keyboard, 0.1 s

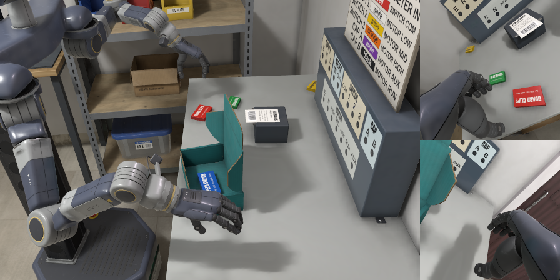R -9 691 579, 34 94 0, 94 -34 0, 70, tips 15 4 124, 21 89 125, 4 89 126, -12 90 122, -28 92 108. L -92 671 1279, 0 100 0, -100 0 -4, 67, tips 15 -6 124, 21 -87 126, 4 -87 126, -12 -88 122, -27 -90 109. Base. Camera 1614, -3 61 79, 100 4 0

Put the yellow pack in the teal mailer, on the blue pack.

R> x1 L> s1 B 1 1 -0.2
